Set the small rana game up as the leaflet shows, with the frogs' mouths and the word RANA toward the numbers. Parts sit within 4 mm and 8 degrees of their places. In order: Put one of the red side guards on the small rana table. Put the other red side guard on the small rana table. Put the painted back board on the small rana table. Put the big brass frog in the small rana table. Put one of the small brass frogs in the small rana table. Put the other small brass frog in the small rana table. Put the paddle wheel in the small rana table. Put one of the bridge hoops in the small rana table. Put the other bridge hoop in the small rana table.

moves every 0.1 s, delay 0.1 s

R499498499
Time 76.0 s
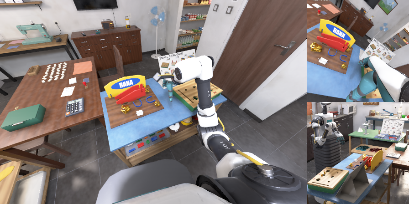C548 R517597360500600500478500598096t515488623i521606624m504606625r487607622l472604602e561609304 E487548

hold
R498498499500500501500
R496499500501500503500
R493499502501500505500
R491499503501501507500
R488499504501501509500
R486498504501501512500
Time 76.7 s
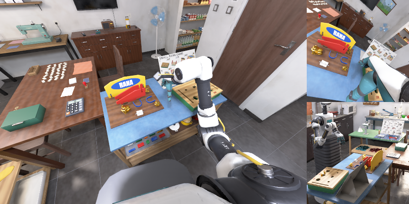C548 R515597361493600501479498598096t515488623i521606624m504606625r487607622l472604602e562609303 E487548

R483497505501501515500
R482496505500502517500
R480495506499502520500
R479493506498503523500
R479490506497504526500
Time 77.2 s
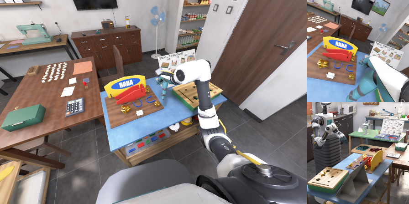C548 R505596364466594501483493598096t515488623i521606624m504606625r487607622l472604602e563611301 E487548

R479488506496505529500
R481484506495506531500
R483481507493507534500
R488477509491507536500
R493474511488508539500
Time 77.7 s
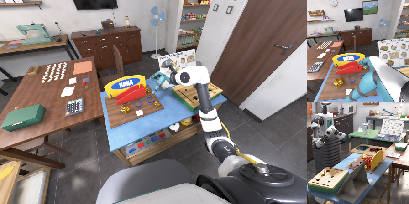C548 R495588368425566499496496600096t515488623i521606624m504606625r487607622l472604602e567612297 E487548

R499471514486509541500
R507470517484511543500
R516470521483512544500
R526471524482513546500
R536473528481513548500
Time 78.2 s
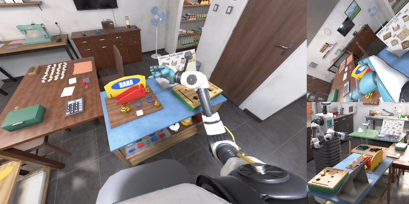C548 R497572377400502506506523597096t515488623i521606624m504606625r487607622l472604602e571614292 E487548

R546479531480514548500
R556486534479515549500
R566493534479517550500
R575502534480518551500
R584510533481519552500
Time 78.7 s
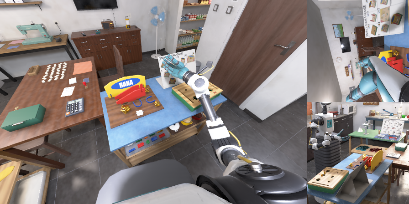C548 R525562394433437539496556583096t515488623i521606624m504606625r487607622l472604602e576615287 E487548

R590517530482518552500
R592520527483517550500
R588522522485515546500
R583523518487514544500
R579526513489514542500
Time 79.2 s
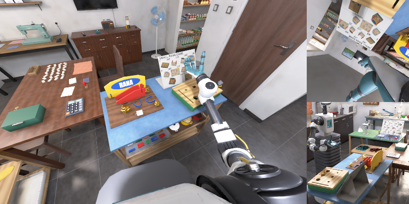C548 R571571409507427568466563570096t515488623i521606624m504606625r487607622l472604602e581612285 E487548

R574528509490514539500
R570530504491515537500
R564532500492515535500
R560533496493515534500
R554532494494515531500
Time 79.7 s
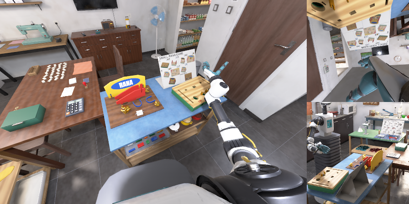C548 R608588412561461569447545572096t515488623i521606624m504606625r487607622l472604602e586609285 E487548

R548532491495514529500
R541529490496514525500
R536527488496513523500
R530524488496511520500
R525522488497510517500
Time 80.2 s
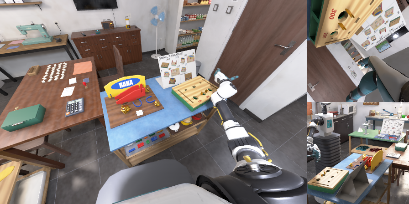C548 R631605408584499554449527581096t515488623i521606624m504606625r487607622l472604602e589606285 E487548

R520519489498509515500
R516514491498508512500
R512510493498506509500
R507506494499504506500
R503503496500502504500
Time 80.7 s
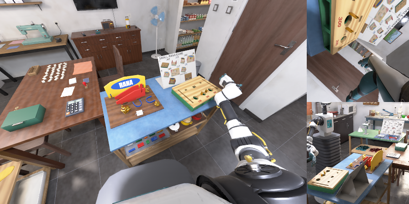C548 R640615403589519542454520587096t515488623i521606624m504606625r487607622l472604602e590605286 E487548

R501500497
hold
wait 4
R498497499
R498496498
R498496498
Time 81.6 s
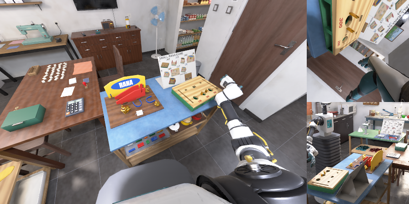C548 R640616403589521541455519587096t515488623i521606624m504606625r487607622l472604602e590605285 E487548

hold
hold
R491495504501501503500
R481491509503501507500
R467485517505502513500
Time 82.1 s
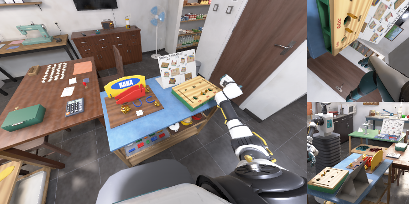C548 R637615404588524541455516588096t515488623i521606624m504606625r487607622l472604602e589605287 E487548

R457481522506502517500
R451478525507503520500
R451477523506503520500
R452476522506503520500
R452475522506502520500
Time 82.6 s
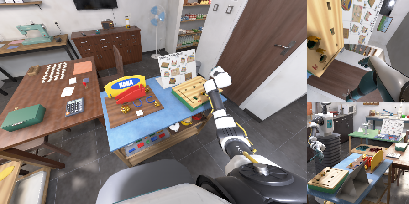C548 R616606415579546541458493590096t515488623i521606624m504606625r487607622l472604602e576605299 E487548

R452475522507502520500
R452474521506502521500
R452474520506502521500
R452473520506501521500
R453474519506501520500
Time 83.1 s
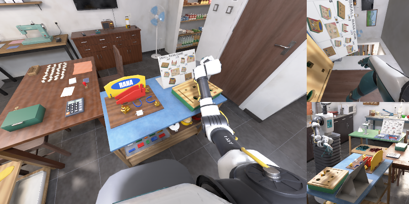C548 R592596426561566544467470590096t515488623i521606624m504606625r487607622l472604602e561600311 E487548

R454474519505501520500
R455474519505501520500
R458476517505501518500
R468481512504500514500
R479486507503500509500
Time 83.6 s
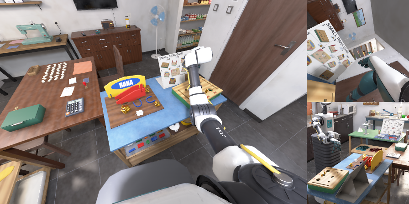C548 R572586435539578549480455587096t515488623i521606624m504606625r487607622l472604602e549592320 E487548

R490492502501500505500
hold
R499497499
hold
hold
hold
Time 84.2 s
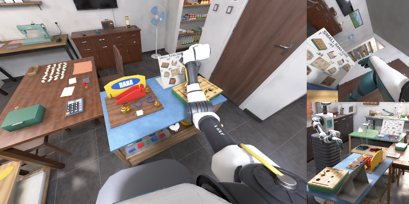C548 R569584437536579549482454587096t515488623i521606624m504606625r487607622l472604602e548591321 E487548

R495504496499500500500
R490511494498501501500
R483522491496502502500
R478529488494503503500
R475535485493503503500
R474536485493502503500
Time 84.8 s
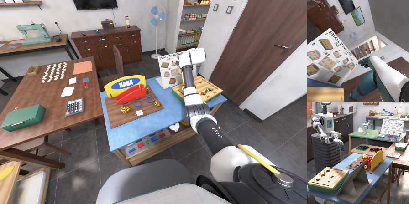C548 R563594433534583544486459590096t515488623i521606624m504606625r487607622l472604602e543596318 E487548

R475535485493502503500
R478530486493502503500
R483521489495502502500
R489513493497502501500
R494505496
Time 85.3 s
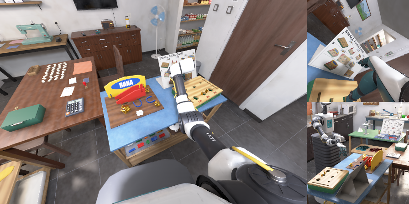C548 R553609427532588534491467594096t515488623i521606624m504606625r487607622l472604602e538602314 E487548

hold
hold
hold
E491498
E467492
E436483
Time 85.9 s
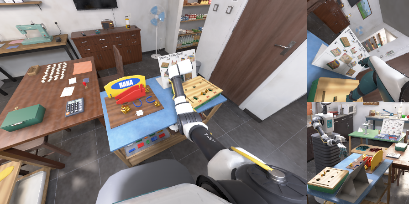C548 R549610427532589533490468594096t515488623i521606624m504606625r487607622l472604602e536602314 E486548

E411477
E405475
E421480
hold
hold
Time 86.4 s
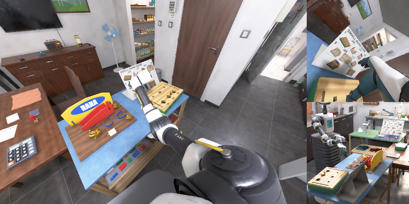C542 R466612430515589543453468582096t515488623i521606624m504606625r487607622l472604602e501604322 E463541

hold
hold
hold
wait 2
B500500502
B499500511
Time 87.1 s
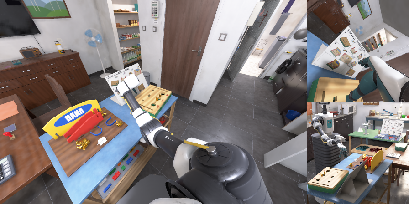C541 R457612429513589544449468580096t515488623i521606624m504606625r487607622l472604602e497604322 E460541

B497499526
B495498541
B494498554
B493498565
B492497571
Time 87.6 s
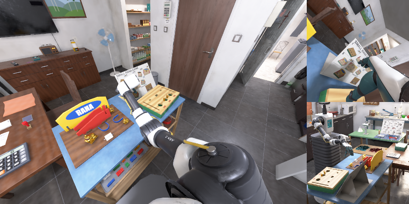C541 R457612429513589544449468580096t515488623i521606624m504606625r487607622l472604602e495604321 E460541

B492497573
B492497574
B492498568
B493498561
B494498549
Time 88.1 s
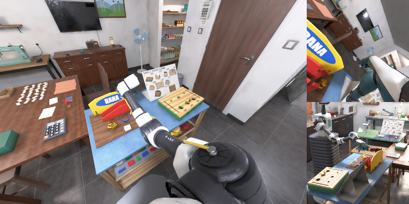C541 R457612429513589544449468580096t515488623i521606624m504606625r487607622l472604602e495604321 E460541

B496499536
B498500521
hold
hold
hold
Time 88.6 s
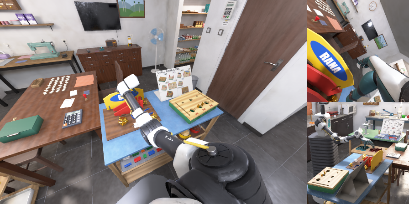C541 R457612429513589544449468580096t515488623i521606624m504606625r487607622l472604602e497604322 E460541

hold
hold
hold
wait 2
Ri501500500r500494501l500499501
Ri502500500m501500500r500467498l502482507
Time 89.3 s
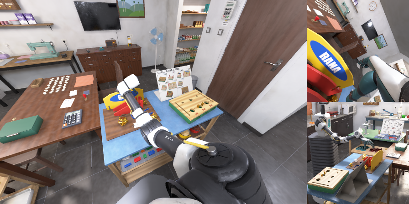C541 R457612429513589544449468580096t515488623i521606624m504606625r488606622l472604602e497604322 E460541

Rm502500500r502438474l505451500
Ri502500500r502444453l507437474
Rr503467451l505455455
Rr502492471l503483458
Rl500499479
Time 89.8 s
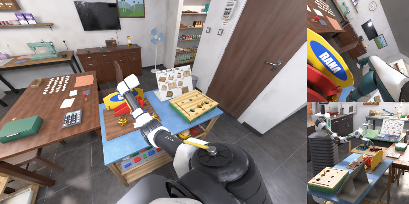C541 R457612429513589544449468580096t515488623i524605624m506606625r490540572l478538567e497604322 E460541

Rl501500496
R499501496t500510501i500486501m500489500r500501496l501500497
R497507492498501500500t500512501i500485501m500488500
R493516485496501500500t500513501i500487500m500488500
R488527477494502500500t500512500i500489500m500488500
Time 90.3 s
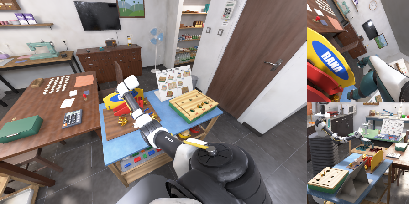C541 R456615426514590542449470581079t515499624i524591625m506595625r490540567l479539560e496605320 E460541

R485535471492503500500t500513500i500488500m500488500
R484539468491504500500t500512500i500488500m500488500
R485535471492504500500t500512500i500489500m500488500
R487530477493503500500t500511500i500495500m500488500
R491522485495502500500t500510500i500495500m501493500
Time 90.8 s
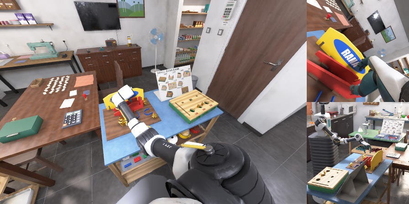C541 R449633413515594529454481587044t515517624i524575626m506576625r490540566l479539559e492611312 E460541

R496516493t500502500i500496500m500495500
R500509498t500503500m500497500
R501503500r500500499
Rt501510498i499495499m500495498r500500498l500500498
Rt500502500i500498500m500498500r500500499l499500500
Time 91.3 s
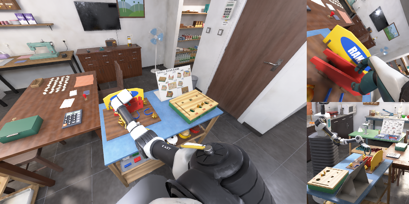C541 R448638412516595527455483588031t515524624i524570625m506570625r490540566l479539559e492611311 E460541

Ri500501500m500501500r500500501l500500501
Rt499496501i500502500m500502501r500500501l500500501
hold
R500499499t500499500
R500504499
R501510500500500499500
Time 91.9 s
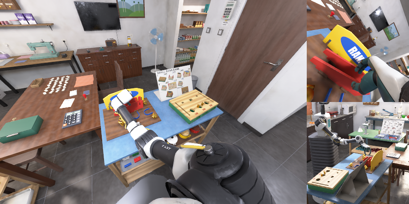C541 R448639412516595527455483588032t515523624i523570625m506570625r490540566l479539559e492611311 E460541

R501516501
R501520502
R502521502
R502519502
R501513501
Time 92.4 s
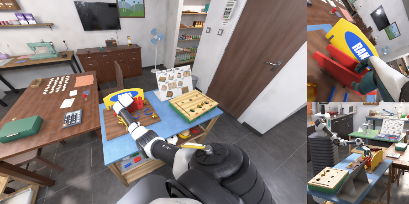C541 R449648413517595526455484588032t515523624i523570625m506570625r490540566l479539559e493612311 E460541

R500509500
R500504499
hold
hold
Rt500505500i500497500m500495500
Ri500496500
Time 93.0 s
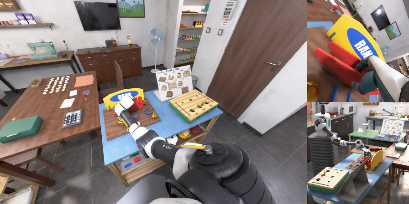C541 R449651414516595526455483588032t515523624i523570625m506570625r490540566l479539559e493612311 E460541

Rt500505500m500495500
Rt500505500i500496500m500495500
Rt500504500i500496500m500495500
Rt500504500m500495500
Rt500504500i500496500m500495500
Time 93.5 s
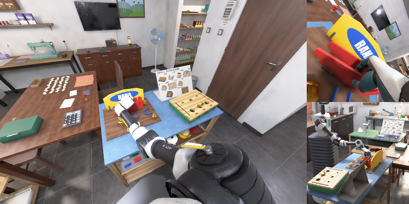C541 R449651413516595526455483588017t515531624i523564625m506562625r490540566l479539559e493612311 E460541

Rt500504500i500496500m500495500
Rt500504500m500495500
Rt500505500i500496500m500495500
Rt499500500i500496501m500499500
Ri500496500
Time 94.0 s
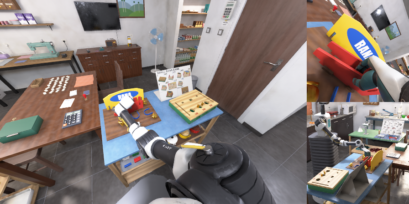C541 R449651414516595526455483588007t515535625i523558625m506556626r490540566l479539559e493612311 E460541

Rt500499499i500495500m500500499
Rt500503499m500498499
Rt501510498i500497499m500495498r500500499l500500499
Rt501517495i499494497m500493497r500500497l501500497
Rt502520493i498492496m499492496
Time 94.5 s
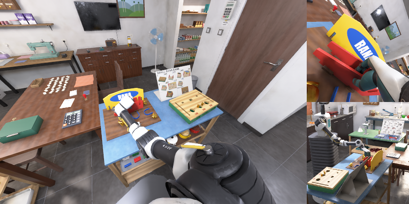C541 R449651413516595526455483588006t515535625i524555626m506555625r490540566l479539559e493612311 E460541

R500494499r500500497
R500489499i498491497m499491496r500500497l501500497
R500481499
R500477498t502517494r500500497
R500476498r500500497l500500498
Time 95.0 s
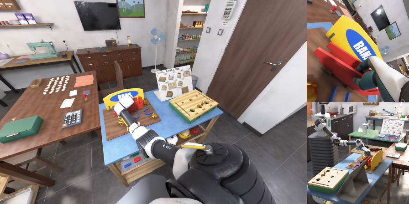C541 R449647413516595526455483588004t515537624i524555626m506555625r491540561l480539555e493612311 E460541

R500480498
R500486499
Rr499501498l500501499
hold
hold
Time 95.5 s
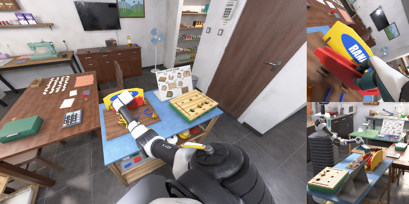C541 R449641413516595526455483588004t515536624i524555626m506555625r490540558l479540552e493611312 E460541

R501488496498498499500i498491496r500501499l500501499
R504478495496496498500
R513467498494492497500
R524466502492487497500r500501499l500501499
R532469506492483497500
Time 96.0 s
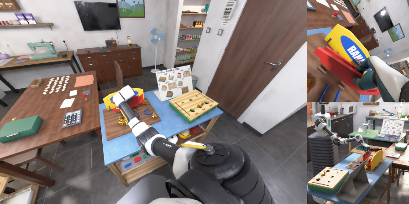C541 R454632413517596521446491584004t515536624i524555625m506555625r490541557l478541551e496609316 E460541

R535475508492480498500
R535480507493480498500
R536482505493480498500
R537483502493480498500
R538482500494480499500
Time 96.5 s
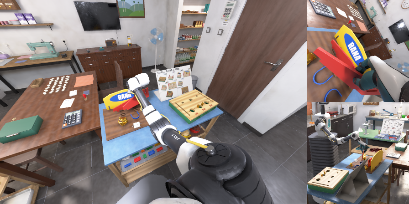C541 R471623416515598515421503562004t515536624i524555625m506555625r490542556l478542551e511604327 E460541

R539481498494480499500
R539481496495481499500
R537480495495481499500
R534481494496483499500
R527484494496487499500
